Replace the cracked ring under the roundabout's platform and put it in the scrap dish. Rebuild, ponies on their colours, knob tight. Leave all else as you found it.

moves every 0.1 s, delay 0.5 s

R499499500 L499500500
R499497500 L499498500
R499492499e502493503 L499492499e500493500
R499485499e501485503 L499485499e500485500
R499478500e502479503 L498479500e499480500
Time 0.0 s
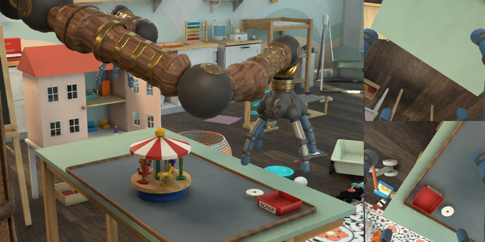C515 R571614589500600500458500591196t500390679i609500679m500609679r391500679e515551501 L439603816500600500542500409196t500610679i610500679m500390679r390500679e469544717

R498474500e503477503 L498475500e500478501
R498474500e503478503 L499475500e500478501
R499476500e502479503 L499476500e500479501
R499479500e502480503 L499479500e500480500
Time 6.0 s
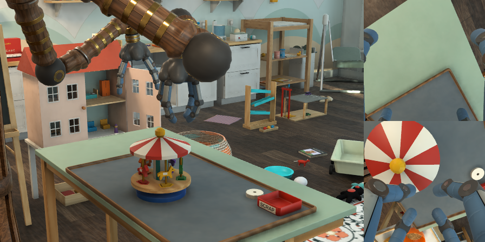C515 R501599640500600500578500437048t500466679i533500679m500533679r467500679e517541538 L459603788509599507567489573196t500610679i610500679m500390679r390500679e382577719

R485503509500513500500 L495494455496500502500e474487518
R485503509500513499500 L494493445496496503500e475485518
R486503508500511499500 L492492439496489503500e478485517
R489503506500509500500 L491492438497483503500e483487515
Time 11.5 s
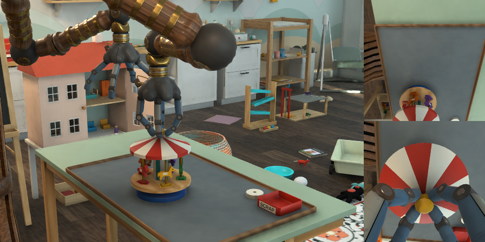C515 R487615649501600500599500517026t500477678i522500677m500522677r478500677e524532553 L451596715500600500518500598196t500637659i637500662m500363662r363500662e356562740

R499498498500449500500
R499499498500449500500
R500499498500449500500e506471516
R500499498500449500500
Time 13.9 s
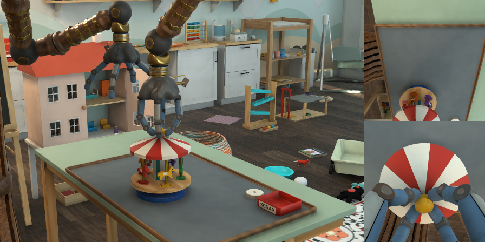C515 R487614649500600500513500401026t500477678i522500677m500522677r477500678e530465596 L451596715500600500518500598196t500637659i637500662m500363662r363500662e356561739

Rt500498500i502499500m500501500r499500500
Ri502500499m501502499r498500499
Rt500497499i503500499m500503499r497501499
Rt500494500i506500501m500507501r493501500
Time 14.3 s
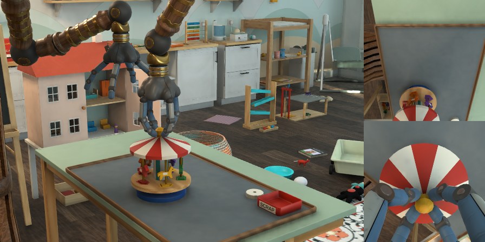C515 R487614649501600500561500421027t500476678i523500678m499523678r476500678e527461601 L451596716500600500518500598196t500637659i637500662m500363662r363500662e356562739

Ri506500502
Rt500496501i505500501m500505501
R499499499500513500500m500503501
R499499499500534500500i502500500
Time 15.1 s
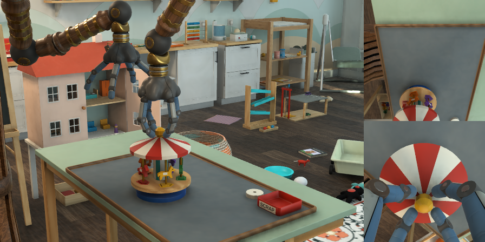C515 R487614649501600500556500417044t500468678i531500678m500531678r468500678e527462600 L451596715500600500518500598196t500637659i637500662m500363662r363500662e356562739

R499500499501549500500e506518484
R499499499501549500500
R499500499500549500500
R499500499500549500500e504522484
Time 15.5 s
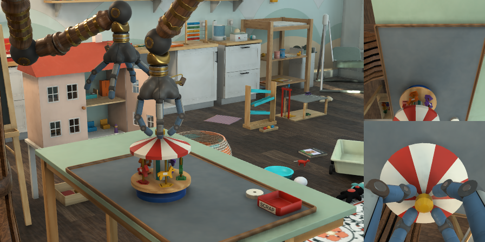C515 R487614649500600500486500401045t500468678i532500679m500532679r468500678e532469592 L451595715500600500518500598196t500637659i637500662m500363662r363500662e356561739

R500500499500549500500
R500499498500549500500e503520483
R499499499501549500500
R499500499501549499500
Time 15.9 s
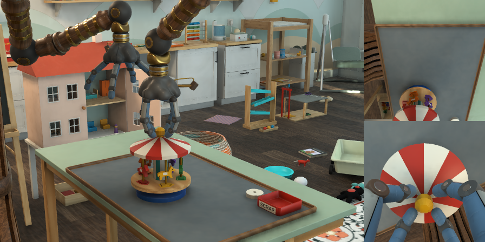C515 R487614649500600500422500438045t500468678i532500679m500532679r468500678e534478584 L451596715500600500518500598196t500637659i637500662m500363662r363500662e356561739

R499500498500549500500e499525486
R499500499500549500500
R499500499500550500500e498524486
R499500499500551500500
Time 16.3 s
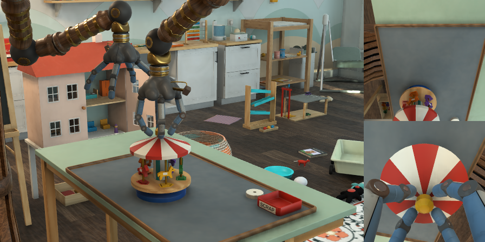C515 R487614649500600500400500508045t500468679i532500679m500532679r468500678e536487576 L451596715500600500518500598196t500637659i637500662m500363662r363500662e356562739

R500499498500551500500
R500500498500551500500e495527484
R500500499501551499500
R499500499501551499500
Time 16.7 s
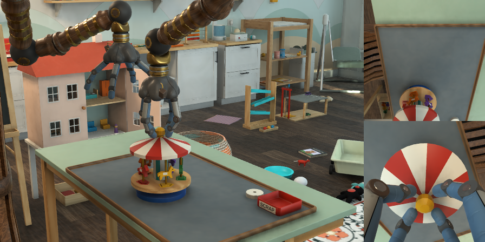C515 R487614649500600500434500575045t500468679i532500679m500532679r468500678e535498569 L451596715500600500518500598196t500637659i637500662m500363662r363500662e356562739

R499500499500551500500e490530486
R499499499500551500500
R499499499500551500500m500499500e488530488
R499500498500552500500t500506500i494500500m500493500r506500500
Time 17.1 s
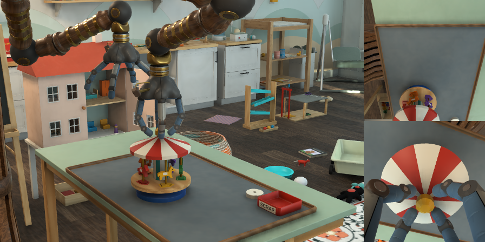C515 R487614649500600500506500600045t500468679i532500679m500532679r468500678e533511562 L451596715500600500518500598196t500637659i637500662m500363662r363500662e356562739

R500500499500552499500t500510500i490500500m500495500r510500500e484532489
R499500499501539499500t500504500i495500500m500495500r504500500
R499500499501518499500t500505500i495500500m500495500r505500500
Rt500503499i495500498m500494498r505500498
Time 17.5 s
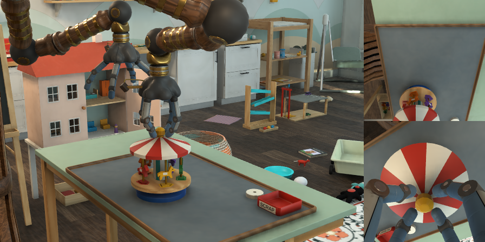C515 R487614649500600500575500566045t500468679i532500679m500532679r468500678e528525555 L451596715500600500518500598196t500637659i637500662m500363662r363500662e356561739

R499499499500500500500t500509496i487500494m500487494r513500494
Rt500510494i486500492m500487492r514500492
R500499499500487500500t500509496i488500494m500488494r512500494
R500499499500465500500t500508496i488500494m501489494e514476509
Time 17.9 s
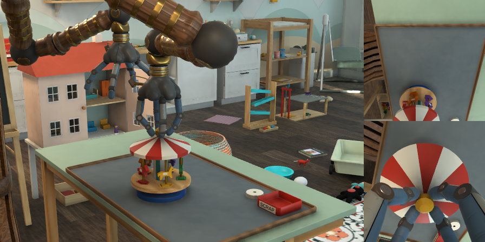C515 R487614649500600500599500515032t500475679i525500679m500526679r475500679e522535551 L451595715500600500518500598196t500637659i637500662m500363662r363500662e356561739

R500498499500452500500t500509495i486499493m501487493r514500493
R500498499500448500500t500511494i484499491m501485492r516500491e516465514
R500498499500448500500t500513493i481499490m501482490r519500490
R500498499500449500500i481500489e512467515
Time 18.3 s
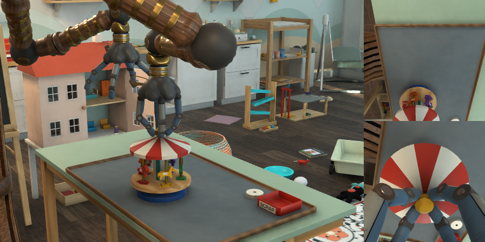C515 R487614649500600500597500523026t500477678i523500678m499523678r477500678e523534552 L451596715500600500518500598196t500637659i637500662m500363662r363500662e356561739

R500498500500449500500
R500498500500449500500m500483490e509469517
R500498500500449500500
R500498500500449500500e506471517
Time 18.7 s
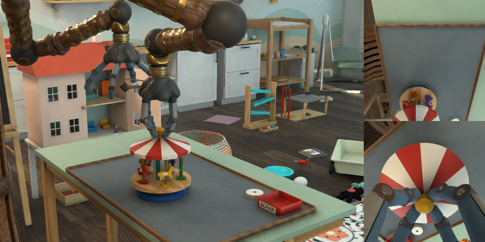C515 R487614649500600500555500584026t500477678i523500678m500522677r478500677e530520558 L451596715500600500518500598196t500637659i637500662m500363662r363500662e356561739

R499498500500449500500
R499498500500449500500e503473518
R499498500500449500500
R499498500500449500500e501474518
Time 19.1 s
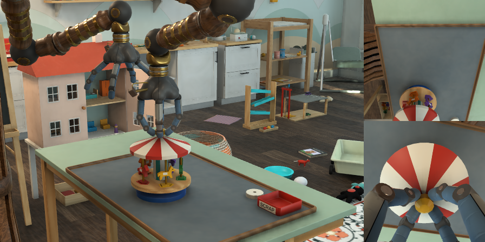C515 R487614649500600500480500598026t500477678i523500678m500522677r478500677e534507564 L451596715500600500518500598196t500637659i637500662m500363662r363500662e356562739

R499498500500449500500
R499498500500449500500e499475518
R499498500500449500500
R499498500500449500500e497478518
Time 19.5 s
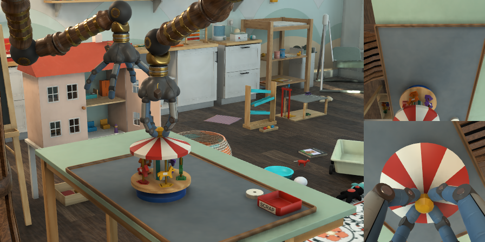C515 R487614650501600500417501555026t500477678i523500678m500522677r478500677e535495572 L451595715500600500518500598196t500637659i637500662m500363662r363500662e356562739

R499498499500449501500
R498498499500449501500t500513493m499483491r517498490e496476517
R498498499500450500500
R498498499500449500500
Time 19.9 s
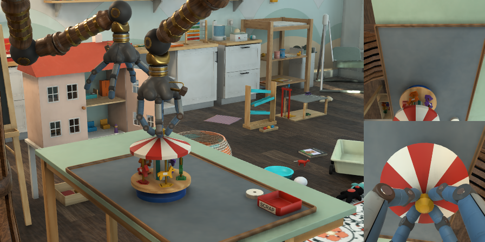C515 R487614650501600500402501480026t500477678i523500678m500522677r478501677e535484580 L451595715500600500518500598196t500637659i637500662m500363662r363500662e356561739

R499498499500449500500e494481516
R499498498500451500500e492480519
R499498499500452500500
R499498499500451500500e492484516
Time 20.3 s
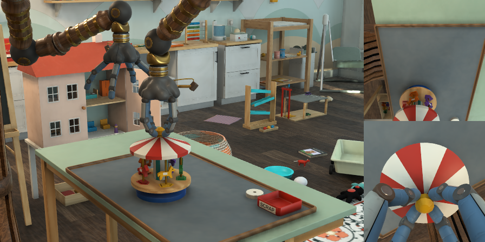C515 R487614649501600500444500417026t500477678i523500678m500522677r478500677e533474588 L451596715500600500518500598196t500637659i637500662m500363662r363500662e356562739

R499498498500454500500t500510495i485499493m500487494r513499493
R499498498500470500500t500503498i495499498m500495498r505500498
R499498499500488500500t500499500i501500500m500501500r499500500
Rt500499500i501500500
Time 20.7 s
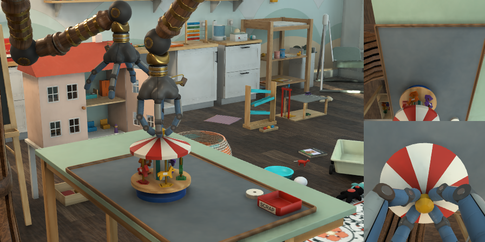C515 R487614649501600500517500401026t500478678i523500678m500523677r478500677e530466595 L451595715500600500518500598196t500637659i637500662m500363662r363500662e356561739

Rt500498499i502500499m500501499r499500499
Rt500498499i502500499m500501499r498500499
R499500498500500500500t500494500i506499500m500505500r494500500
Rt500493501i506499501m501508500r493500501
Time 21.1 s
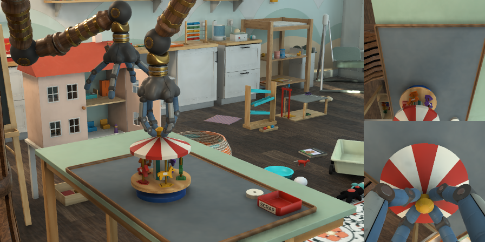C515 R487614649501600500560500420028t500477678i524501678m499524678r477500678e528462599 L451596715500600500518500598196t500637659i637500662m500363662r363500662e356562740

Rm501506501r494500501
R500499498500503500500t500497501i503500501e499499502
R500499498500521500500m500501501r498500501e503505495
R499499499500540500500
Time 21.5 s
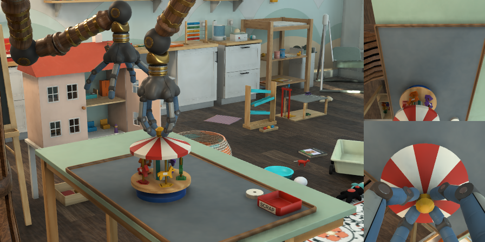C515 R487614649501600500560500420034t500473677i527501678m499527678r474500677e528462599 L451596715500600500518500598196t500637659i637500662m500363662r363500662e356562739

R499500499501548500500e509516483
R501500499501548500500
R500500499500548500500
R499499499500549500500e507518483
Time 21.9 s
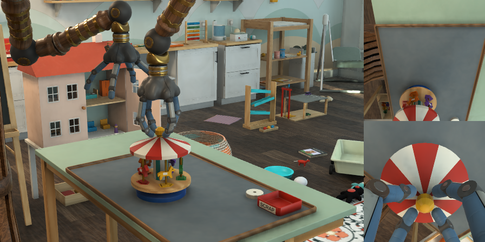C515 R487614649501600500548500412046t500468679i532500679m500533679r468500678e528463598 L451596715500600500518500598196t500637659i637500662m500363662r363500662e356562739

R499499499501549500500
R499500499501549500500e505519484
R500500498500549500500
R500500498500548500500
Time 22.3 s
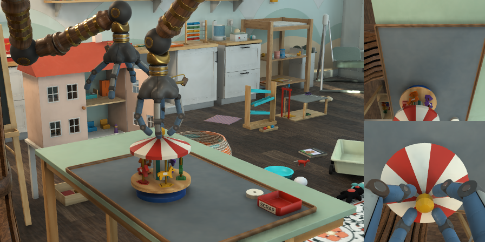C515 R487614649500600500477500403046t500467679i532500679m500533679r467500679e532471590 L451596715500600500518500598196t500637659i637500662m500363662r363500662e356562739

R499499499500548500500e503520485
R499500499500549500500
R499500499500550500500
R499500499500551500500e500524485
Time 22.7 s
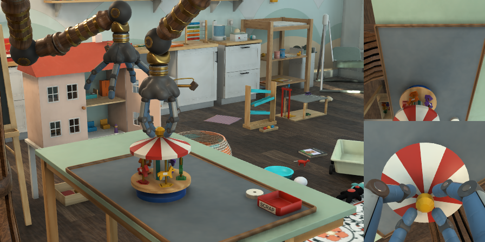C515 R487614649500600500416500445046t500467679i532500679m500533679r467500679e534479583 L451596715500600500518500598196t500637659i637500662m500363662r363500662e356562739

R500499499500551499500
R500499499500551499500
R499500499501551500500e498526483
R499500498501551500500
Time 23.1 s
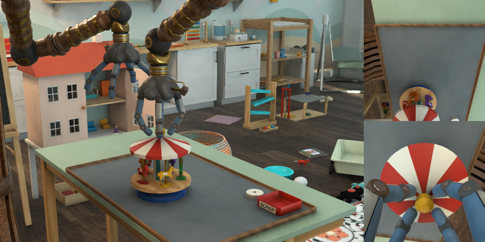C515 R487614649500600500402500518046t500467679i532500679m500533679r467500679e536489575 L451596715500600500518500598196t500637659i637500662m500363662r363500662e356562740

R499500498500551500500
R499500499500551500500e494528486
R499500499500551500500
R500499499500551499500
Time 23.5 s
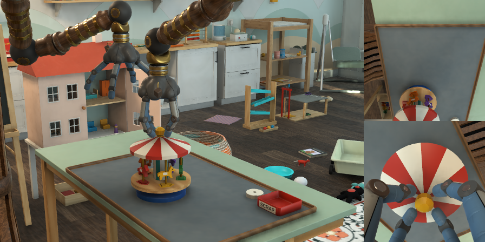C515 R487614650500600500443500582046t500467679i532500679m500533679r467500679e535500568 L451596715500600500518500598196t500637659i637500662m500363662r363500662e356561739

R500500499500551499500e490530486
R499500498501550500500
R499500498501551500500t500504500i495500500m500496500r505500500e487530486
R499500499500552500500t500510500m500490500r510500500
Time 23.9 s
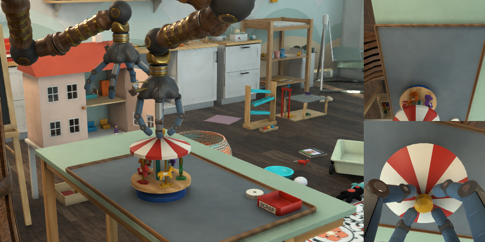C515 R487614650500600500518500598046t500467679i532500679m500533679r467500679e532513561 L451596715500600500518500598196t500637659i637500662m500363662r363500662e356562739

R499500499500546500500t500505500i495500500m500495500r506500500
R500499499500526499500t500505500i494500500m500494500r506500500
R499499499500508499500t500503500i495500500m500496500
Rt500504498i495500497m500494497r507500497
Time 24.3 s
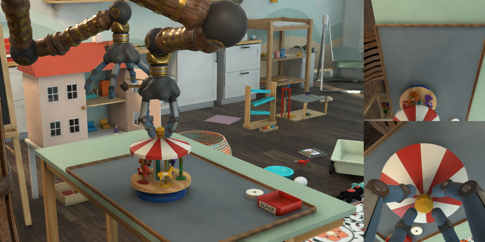C515 R487614649500600500583500556044t500468679i532500679m500532679r468500679e527526555 L451596715500600500518500598196t500637659i637500662m500363662r363500662e356562739

Rt500508495i489500493m500488493r514500492
R499500499500492500500t500507496i491500495m500489494r512500493e505492503
R499499499500472500500r512500494
R499498499500455500500t500508496i489500494m500487493r514500493e517468509
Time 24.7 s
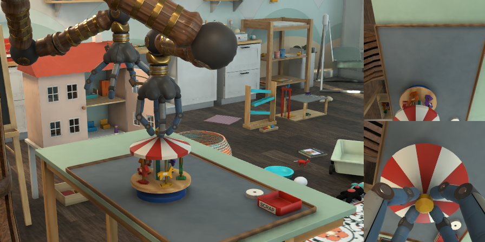C515 R487614649500600500599500516030t500476679i525500679m500525679r475500680e522535552 L451595715500600500518500598196t500637659i637500662m500363662r363500662e356562739

R499498499500449500500t500509495i487500493m500485492r515500492
R499498500500448500500t500511494i484500491m500482490r519500490e515466513
R499498499500449501500t500513493i483500490m499480489r521500488
R499498499500449501500i483500491e511468513
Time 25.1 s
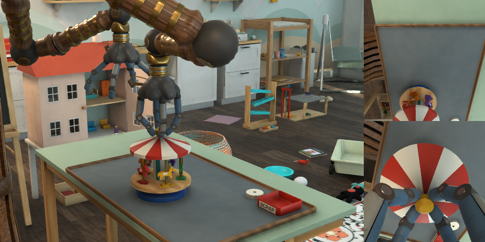C515 R487614649500600500594500534027t500477678i523500678m500523678r477500678e525531554 L451596715500600500518500598196t500637659i637500662m500363662r363500662e356562739

R499498499500449500500
R499498499500449500500e507471516
R499498499500449500500
R499498499500449500500e505471516
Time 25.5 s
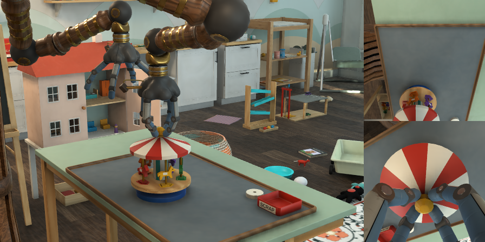C515 R487614649500600500542500591026t500477678i523500677m500523678r477500678e531517559 L451596715500600500518500598196t500637659i637500662m500363662r363500662e356562739

R499498499500449500500
R499498499500449500500
R499498499500449500500e501474518
R499498499500449500500
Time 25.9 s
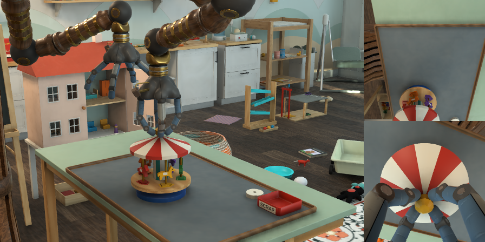C515 R487614649501600500465500594026t500477678i523500677m500522678r477500678e534504566 L451596715500600500518500598196t500637659i637500662m500363662r363500662e356561739

R499498499500449500500
R499498499499450500500e498476519
R499498499499450500500
R499498499500450500500e497478517
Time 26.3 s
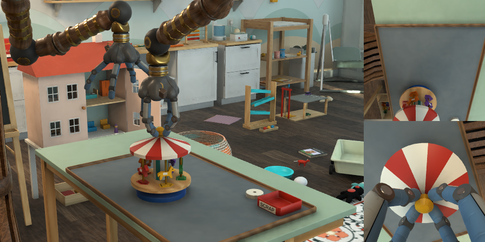C515 R487614649501600500409501542026t500477678i523500677m500522677r477500678e536492573 L451596715500600500518500598196t500637659i637500662m500363662r363500662e356561739

R499498499500450500500
R499498499500451500500e495480517
R499498499500451500500
R499498499500451500500e494482516
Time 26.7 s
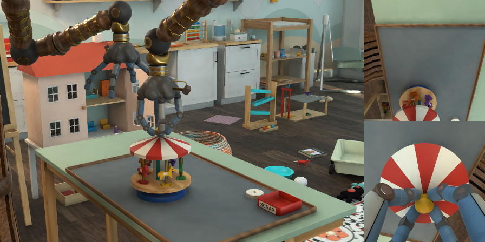C515 R487614649501600500406501466026t500477678i523500677m501522677r478500678e535482581 L451595715500600500518500598196t500637659i637500662m500363662r363500662e356561739

R500498499500452500500
R500498499500452500500e492480518
R499498499500451500500t500513493r520499489
R499498499500451500500
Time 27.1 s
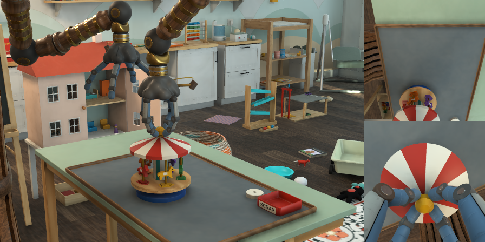C515 R487614649501600500455500411026t500477678i523500677m501522678r478500678e533473588 L451596715500600500518500598196t500637659i637500662m500363662r363500662e356562739

R500498499500462500500t500507497i491500496m499490495r510499495
R500498499500480500500t500499500i500499500m500499500r501500500
R499498499500493500500i501500500m500501500r499500500
R499499499t500498500i502500500m500501500
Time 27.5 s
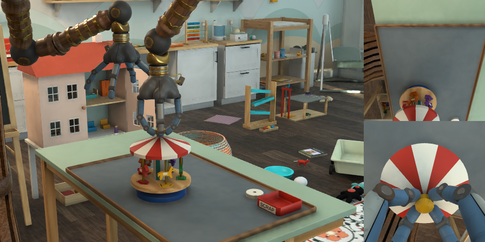C515 R487614649501600500528500404026t500478677i523500677m501523678r478501678e529465596 L451595715500600500518500598196t500637659i637500662m500363662r363500662e356562739

Rt500498499i502500499m500501499r499500499
Rt500497500i502500500m501502499r498500499
Rt500494500i506500500m500506499r492500499
Rt500494501i506500501m500508500r493500500
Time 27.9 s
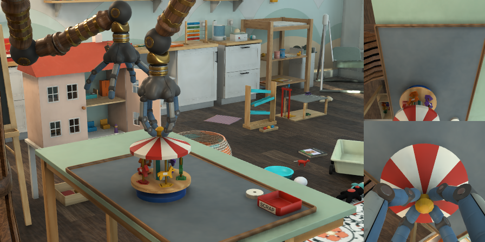C515 R487613649500600500561500421029t500476678i524500678m500525679r476500679e528461599 L451596715500600500518500598196t500637659i637500662m500363662r363500662e356562739

Rm500505501r494500501
R500499498500512500500t500498501i503500501
R500499498500532500500e505509491
R499500498500546500500
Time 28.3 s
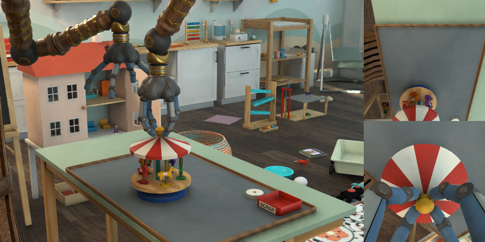C515 R487613650500600500561500421036t500472678i527500678m501528678r473500678e528461599 L451596715500600500518500598196t500637659i637500662m500363662r363500662e356562739

R499500499500550500500t500499500e508519484
R500500499500550500500
R500499498501550500500e507517483
R499499498501550500500
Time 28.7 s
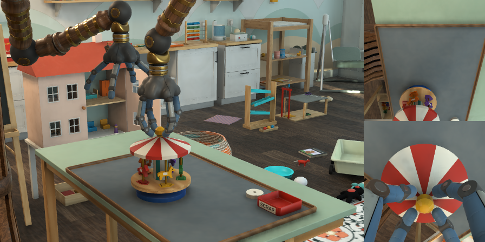C515 R487613650500600500541500409046t500468679i532500678m501533679r468500678e529463597 L451596715500600500518500598196t500637659i637500662m500363662r363500662e356562739

R499500499500550500500
R499501499500550500500e505521484
R499500499500550499500
R499499499500550500500e503520485
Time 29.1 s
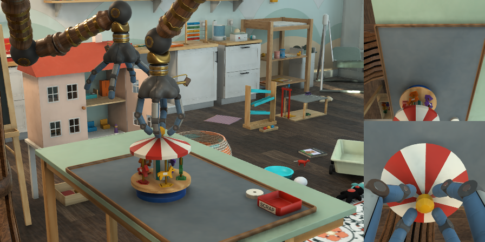C515 R487613649500600500466500406046t500467679i532500679m501533679r467500678e532471589 L451595715500600500518500598196t500637659i637500662m500363662r363500662e356562739

R499499498501550500500
R499500499501550500500
R499500499500550500500e501524485
R500500498500550500500
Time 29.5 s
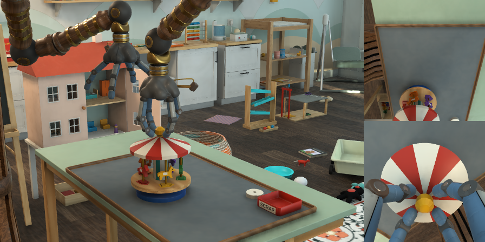C515 R487614650500600500410500456046t500467679i532500679m501533679r467500678e535480582 L451596715500600500518500598196t500637659i637500662m500363662r363500662e356562739

R500499499500550500500e499523485
R499499499500550500500
R499500499500550500500
R499500499500550500500e496527485
